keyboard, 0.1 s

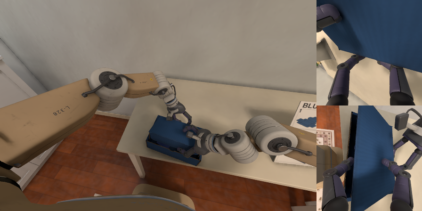R 109 485 240, -46 76 46, 34 -33 88, 68, tips 0 -45 146, 0 39 146. L 144 533 353, 50 84 -21, -77 55 33, 16, tips 0 16 146, 0 -16 147. Base. Camera 1376, 0 74 67, 100 0 0

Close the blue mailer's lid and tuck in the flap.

R> a2 s4 k4 j2 x9 index 0 2 0 L> x1
